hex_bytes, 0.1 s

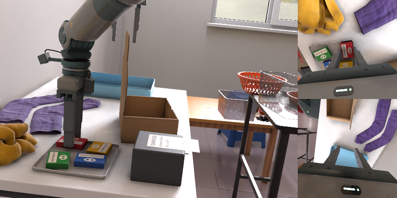R -74 129 1299, 0 100 0, -100 0 -10, 60. L -162 351 884, 0 100 -1, 11 1 99, 48. Camera 374, 2 25 97, 100 -9 0

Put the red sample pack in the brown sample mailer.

80080080080080080088A7FB7FD7A0800800800A1E
